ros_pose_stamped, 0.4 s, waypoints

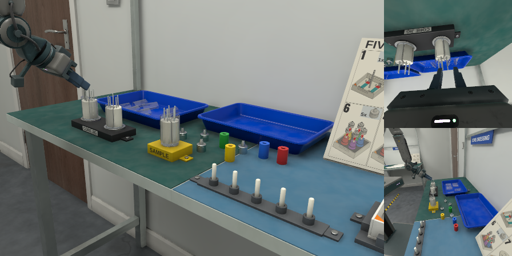R 464 246 124, 72 25 -65, -29 96 4, 26. Base. Camera 210 -678 304, 53 79 -31, 83 -56 2
pose: {position: {x: 0.4640, y: 0.2461, z: 0.1244}, orientation: {x: -0.124, y: 0.899, z: 0.081, w: 0.413}}
gripper: {position: 0.0262}
base: {forward: 0.0000, left: 0.0000, turn_left: 0.000}

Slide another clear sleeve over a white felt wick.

pose: {position: {x: 0.4726, y: 0.2472, z: 0.1474}, orientation: {x: -0.142, y: 0.898, z: 0.043, w: 0.414}}
base: {forward: 0.0001, left: 0.0000, turn_left: 0.000}
